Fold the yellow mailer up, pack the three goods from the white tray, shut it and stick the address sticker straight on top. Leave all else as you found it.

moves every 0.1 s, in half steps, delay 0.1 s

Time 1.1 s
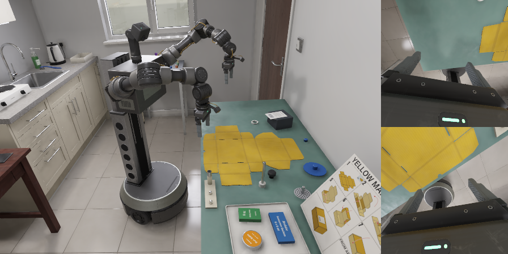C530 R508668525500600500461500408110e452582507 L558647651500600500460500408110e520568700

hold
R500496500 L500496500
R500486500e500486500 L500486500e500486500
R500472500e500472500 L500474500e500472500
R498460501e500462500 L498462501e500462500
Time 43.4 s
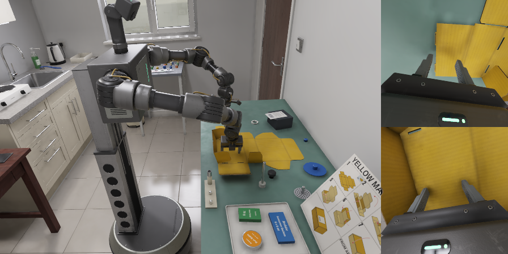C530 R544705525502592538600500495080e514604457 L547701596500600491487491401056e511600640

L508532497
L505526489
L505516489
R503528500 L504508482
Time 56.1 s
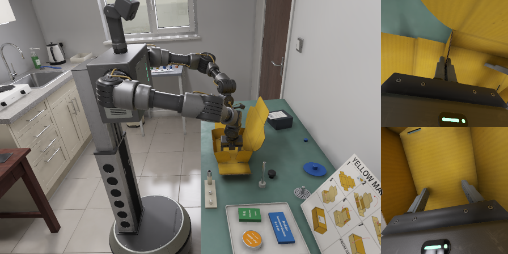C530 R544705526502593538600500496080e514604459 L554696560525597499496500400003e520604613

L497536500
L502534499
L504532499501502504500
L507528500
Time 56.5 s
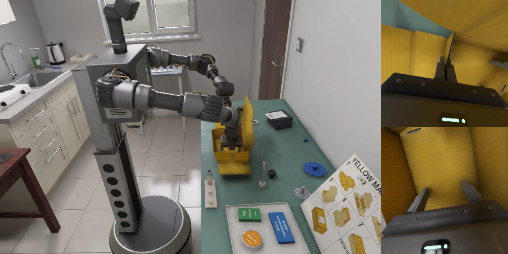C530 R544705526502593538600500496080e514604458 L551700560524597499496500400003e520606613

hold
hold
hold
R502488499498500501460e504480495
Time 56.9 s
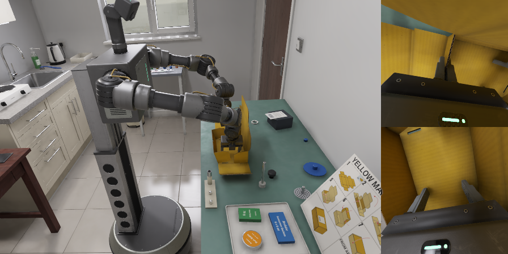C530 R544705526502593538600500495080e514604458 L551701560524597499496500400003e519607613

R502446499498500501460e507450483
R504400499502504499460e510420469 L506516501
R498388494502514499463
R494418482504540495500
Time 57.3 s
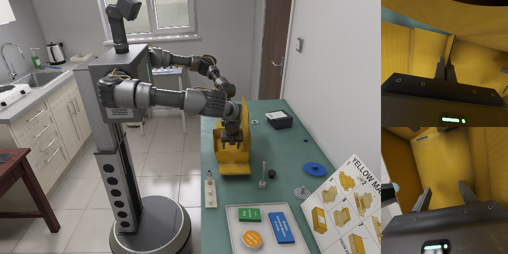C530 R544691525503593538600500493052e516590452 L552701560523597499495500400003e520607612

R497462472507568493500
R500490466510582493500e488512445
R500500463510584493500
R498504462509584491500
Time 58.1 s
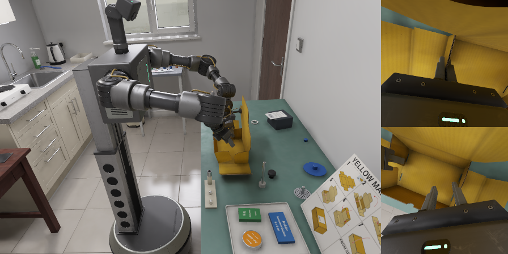C530 R541683510549586516536497407036e513595444 L552701560523597499495500400003e520607612

R503518480504540492500e500536527
R506522488503530490500e485586503
R507522485501526492500e462636488
R509528481501522492500e451636483
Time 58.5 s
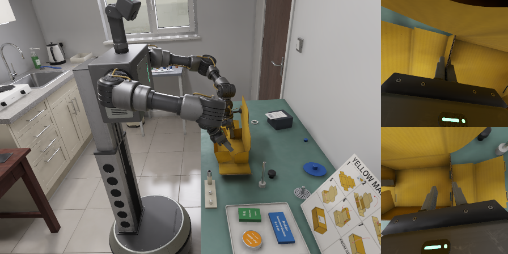C530 R542686507558581503506500400036e510613446 L552701560523597499495500400003e520607612

R517546483501514484500e456594480
R522558489499508481500e464560474
R516540491498504487500e478532479
hold
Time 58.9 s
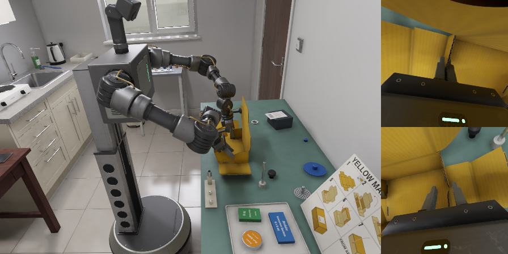C530 R545695503566575497496500400036e502627442 L552701560523597499495500400003e520607612

hold
R501502502
hold
hold
R501500502
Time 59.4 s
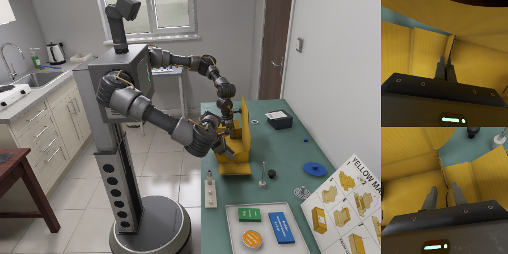C530 R545695503567574497496500400036e502627442 L552701560523597499495500400003e520607612

hold
hold
R501502502500500500496
hold
hold
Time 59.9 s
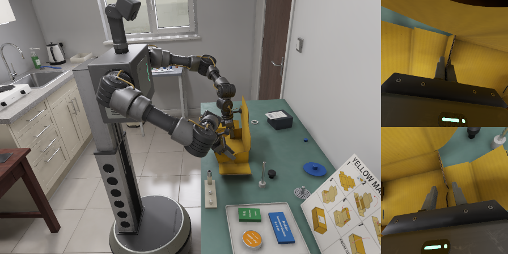C530 R545695503567574497496500400032e502628442 L552701560523597499495500400003e520607612

R502502499500500500496
hold
R502500499500500500496
R503500500
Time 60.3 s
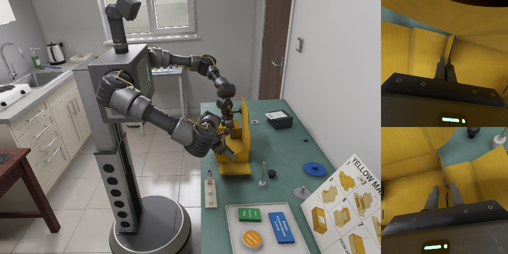C530 R545695503567574497496500400024e502627442 L552701560523597499495500400003e520607612

R503502500500500500496
hold
R501502502500500500496
hold
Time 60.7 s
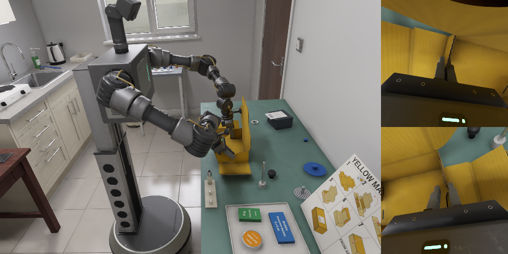C530 R545695503567574497496500400016e502627442 L552701560523597499495500400003e520607612

R501502502501500502496
hold
R501500502500500500497
hold
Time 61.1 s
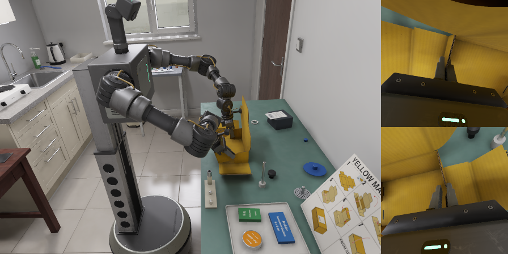C530 R545695503567574497496500400010e502628441 L552701560523597499495500400003e520607613

R502502503500500500497
hold
R502502503501498502497
hold
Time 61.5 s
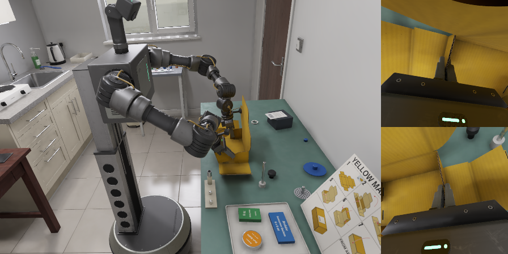C530 R545695503567574497496500400002e502627441 L552701560523597499495500400003e520607612

hold
hold
R504508502501500504500
R510518503500500507505
R516528501501500512500e494506499
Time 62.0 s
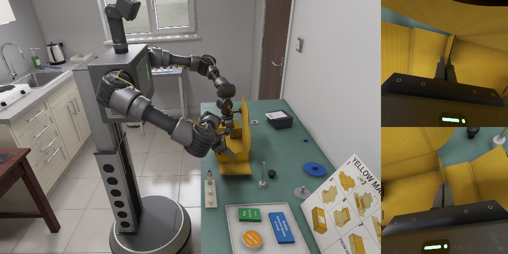C530 R545695503567574498496500400002e502627441 L552701560523597499496500400003e520607612

R519538499500502514500e494512499
R520544498499502513505e496510505
R520544498499502513500
R518542497501502512500
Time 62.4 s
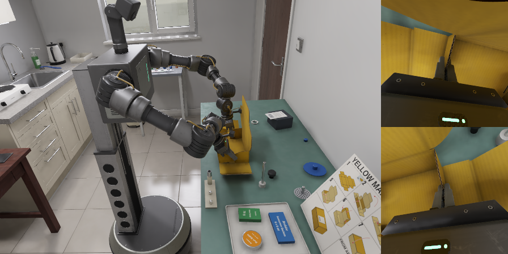C530 R548700503560580498496500400003e502628441 L552702560523597499496500400003e519607612

R519538496500502510500
R517536496
hold
hold
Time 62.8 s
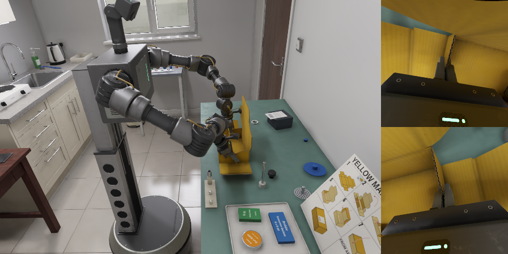C530 R550703503555583498496500400003e502628442 L552702560523597499496500400003e519607612

R509524496
R509524496499502498500 L500514497500502503513
L502512499
L503508500
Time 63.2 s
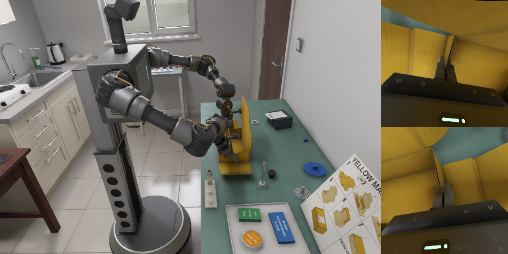C530 R550703503555583498496500400003e502628442 L552702560523597499496500400003e519607612

L503478500
L500432500
L497416524497500500500e501444546
L495426562493502497500e485446589
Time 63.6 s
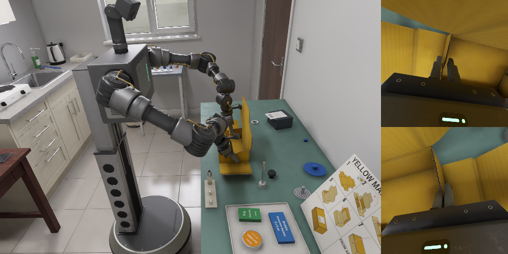C530 R550703503555583498496500400003e502628443 L551692560523597498495499400016e520603614

L498450600489502495500e463460627
L501480622484504494500e437486649
L501502629484504494500e420502646
L501514629485502493500e409508634
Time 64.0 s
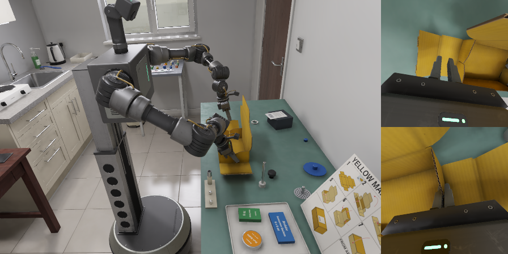C530 R550703503555584498496500400003e502628443 L550683582527596489493491401016e513595639

L502532609488502494500e421512599
L504556578493502497500e445526557
L506564543494502499500e469534525
L506558508491502501500
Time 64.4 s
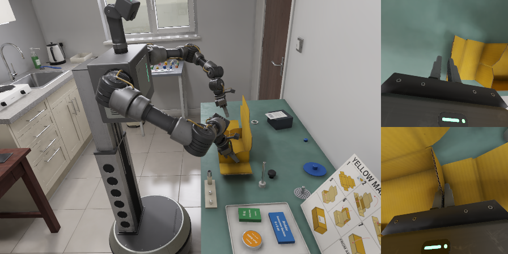C530 R550703503555584498496500400003e502628442 L550693604530593481490483402016e497600661

L506548484488502501500
L506538467488504501500
L504528458490504500500
L505520452491502501500
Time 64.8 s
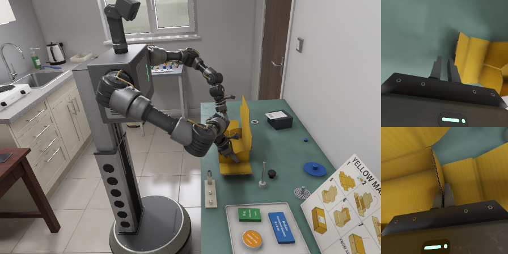C530 R550703503555584498496500400003e502628443 L551700599529592473488475404014e496606659

L501514457494502502500
L501518467
L501524477
R507524495
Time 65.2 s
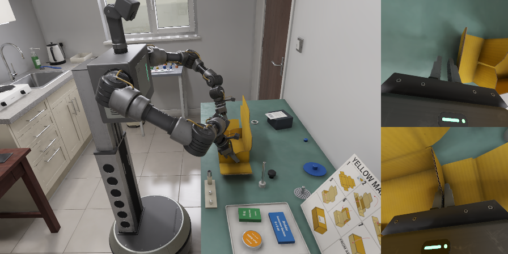C530 R550703503555584498496500400003e502628442 L550702594528591469488472405016e497608658

R507524495
L503500500500500500500
hold
hold
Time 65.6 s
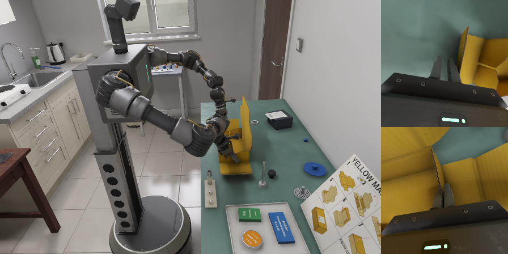C530 R550703503555584498496500400003e502628442 L550702593529591470488472405016e498609657

L507498485500500500525
L507492473
L506480471503500498500e517486486
L504468475506498498500
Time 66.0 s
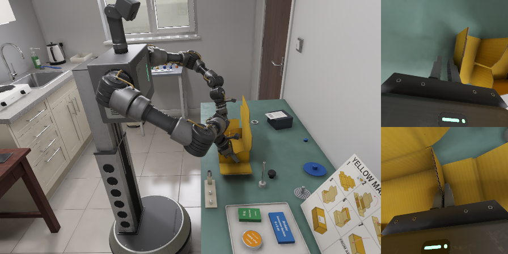C530 R550703503555584498496500400003e502628442 L550699589530591470487473405030e499607655

L503464473506498498500
L502466469507498500500
L503468463509498499500
L503472459508498497500
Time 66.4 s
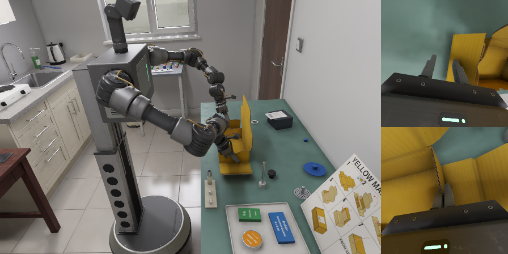C530 R550703503555583498496500400003e502628442 L550691584532592476489479403040e504603651

L503478456506498498500
L501484457507498500500
L501488453507498500500
L502492452507498500500e535488446
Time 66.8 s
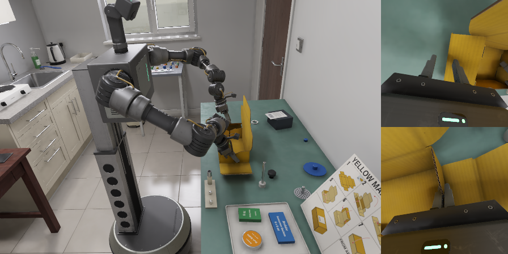C530 R550703503555583498496500400003e502628442 L550686575535592481491484402040e509601643

L502498452509498499500
L502504452509498499500
L501510450507498500500
L501518453506498501500
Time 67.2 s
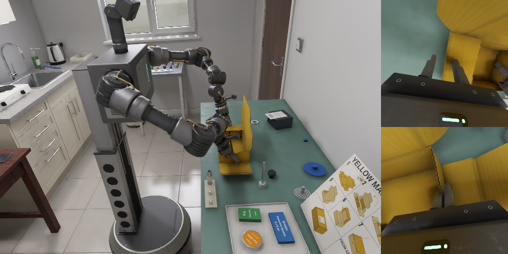C530 R550703503555583498496500400003e502628443 L549684564537592487492489401041e516600631

L500532463504498499500
L500544473504498499500
L500558480506498498500
L503564488508498497500e503532463
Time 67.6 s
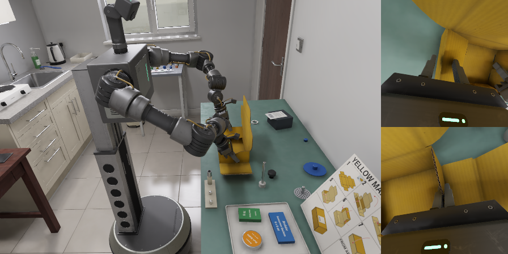C530 R550703503555584498496500400003e502628443 L548691558539591490493492401041e518605622

L505560497508498497500
L504552499508498497500
L501534502506498498500
L504516502
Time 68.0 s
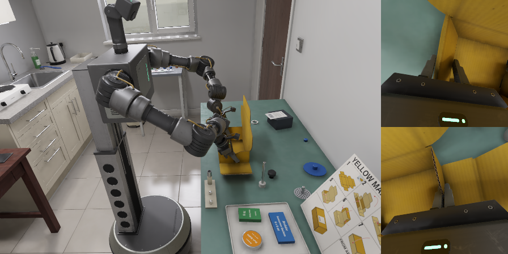C530 R550703503555584498496500400003e502628443 L549700557542591495495497400041e518610617

L504508502
hold
L505506504500500500468
L506506508506498498500
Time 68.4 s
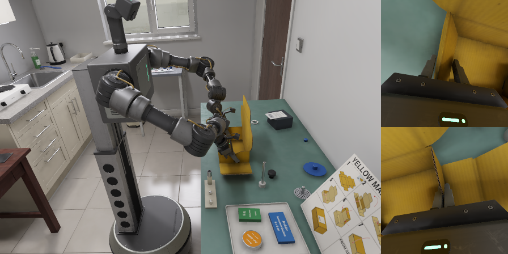C530 R550703503555584498496500400003e502628443 L548700557542590495495497400041e517611618

L509504516511494495500
L511504519513492493500
L512502516513494493500
L510504510
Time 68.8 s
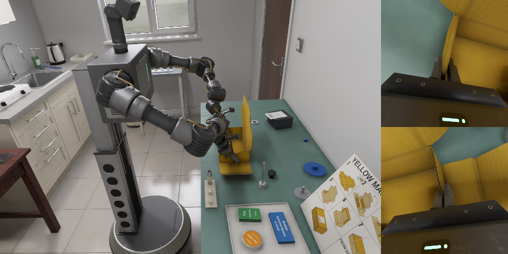C530 R550703503555584498496501400003e502628442 L549700560545589501498503400013e518611615

hold
L510506507
hold
hold
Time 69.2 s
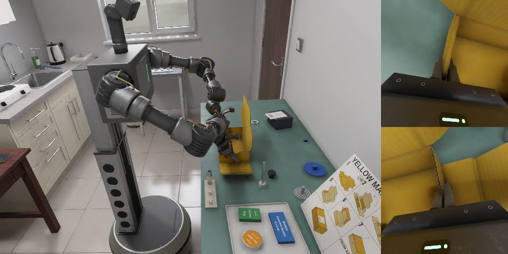C530 R550703503555584498496501400003e502628442 L549700560546589502498503400012e518611615

hold
hold
hold
hold
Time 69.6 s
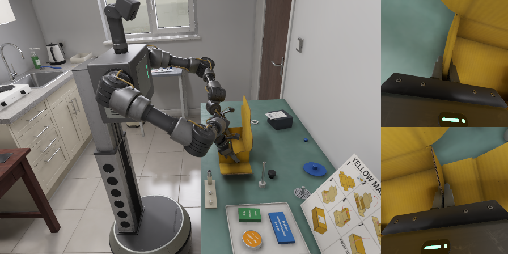C530 R550703503555584498496501400003e502628442 L549700561546589502498504400011e518611615

hold
L511514505
L511524505e495522489
L508530504e491530491
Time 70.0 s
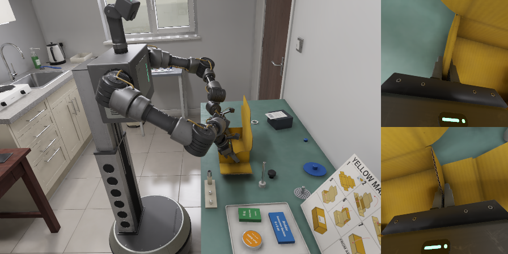C530 R550703503555584498496500400003e502628443 L549701561546589502498504400011e517612615

L508540504506496498500e490536490
L506544505
L506546505
L506546505
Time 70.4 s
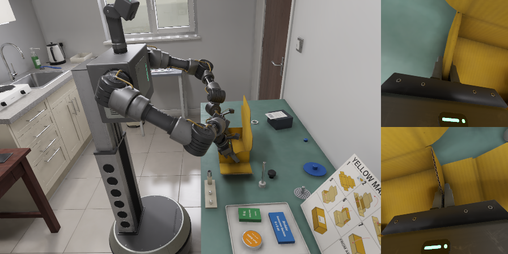C530 R550703503555584498495500400003e502628443 L549702561547588502498503400012e516615616

hold
hold
hold
hold
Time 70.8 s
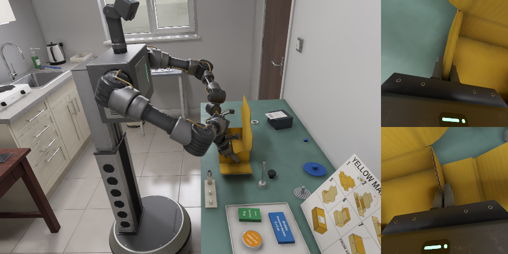C530 R550703503555584498495500400003e502628443 L549703561546589502498503400011e516615616

hold
hold
L509542506508496497506
L509544506
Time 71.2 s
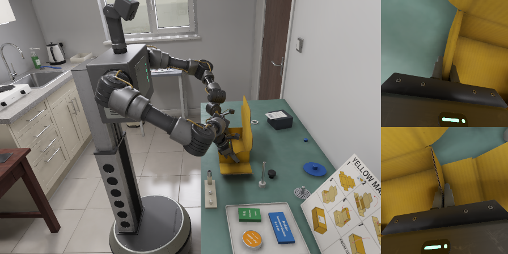C530 R550703503555584498495500400003e502628443 L549703561546589502498503400014e516615616

hold
L510540503
L510530503
L511522502e492524496
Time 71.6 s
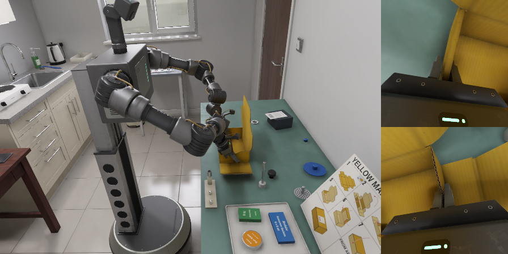C530 R550703503555584498495500400003e502628443 L549703561544590504498505400018e516615615

L511520502
hold
hold
R503512498499502498513
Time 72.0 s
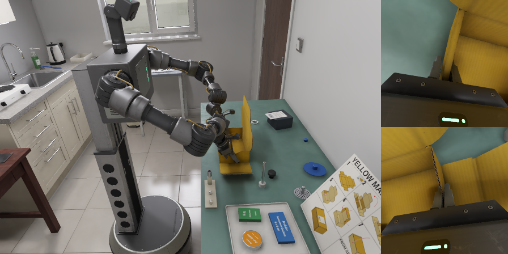C530 R550703503555584498495500400003e502628443 L549703561545589504498505400018e516617616

R502496499
R500458500e508486501
R500420493500500497500e516466498
R500412466503498505500e516446464
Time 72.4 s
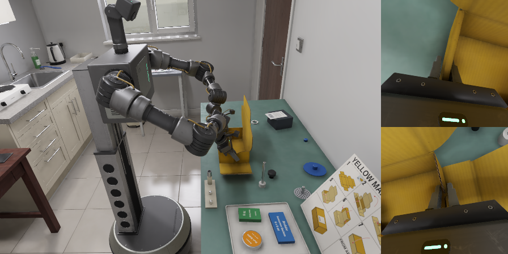C530 R549694502556583498495501400016e504625442 L549703561545589504498505400018e516617616

R500426431508496514500e511414423
R497454396512494523500e487414379
R495484376515492528500e453446362
R493504370515492528500e430482368
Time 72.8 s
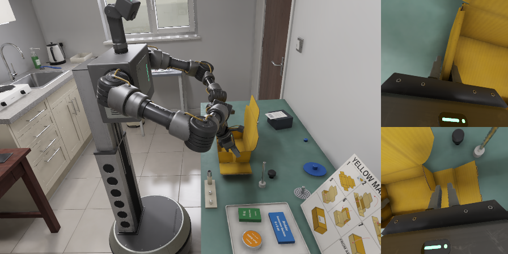C530 R547683483543590507499508400016e500610420 L549703561545589505499506400017e516617615

R495516373515492524500 L508522501501498494500
R498542401510494517500
R501560433507498510500
R503562473508498504500
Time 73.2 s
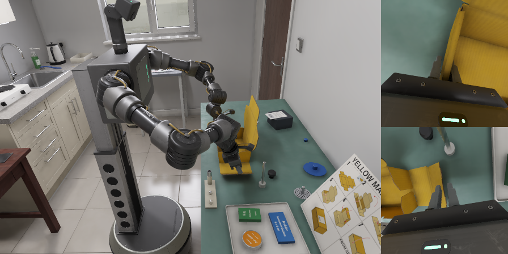C530 R545690462531594516501517401016e487612404 L549703561545589504499506400017e516617616

R506552501510496500500
R506544523510496500500
R504538534510498500500
R504528544510498500500
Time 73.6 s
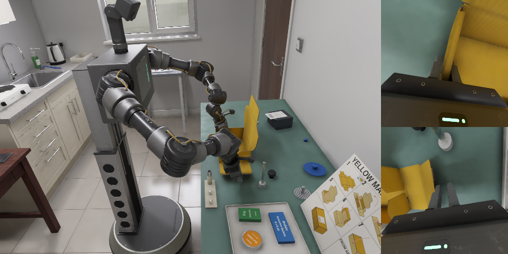C530 R546699465531592524504524403015e485618404 L549703561545589505499506400017e516617615

R505520545507498500500
R504518536506498501500
R503522525501498502500 L508524501
R508516511
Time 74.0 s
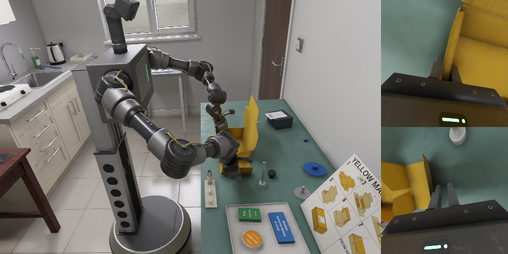C530 R546701471531591529505528404015e485621407 L549703561545589504499505400017e516617615

hold
R503502498 L508522501
hold
R506502498
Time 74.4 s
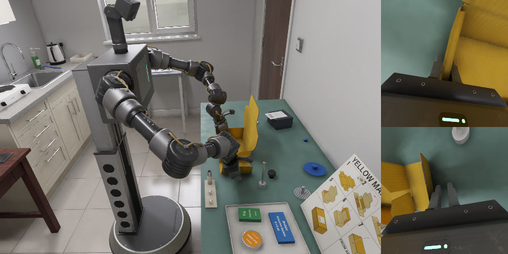C530 R546701471531591528505528404015e486621407 L549703561545589505499506400017e516617615

hold
R506504498
hold
hold
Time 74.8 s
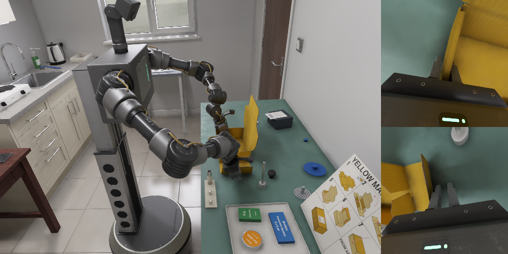C530 R546701470531591528505528404015e485621407 L549703561545589505499506400017e516617615

hold
R506500515500500500524
R508492529
R507478530497500500500e520486515
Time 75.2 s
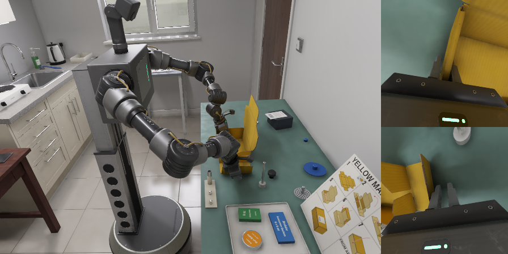C530 R546700473531591528505528404022e487621408 L549703561545589505499506400017e516617615

R504468527494502499500
R504464527493502497500
R505466531492502499500
R504468536492502499500
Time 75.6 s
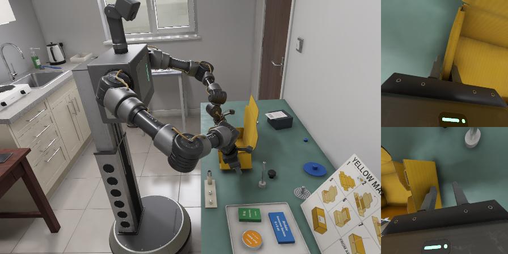C530 R547692478533592523504523403039e492617412 L549703561545589505499506400017e516617615

R505472541493502497500
R506478543493502497500
R504482544493502500500
R505486548493502500500
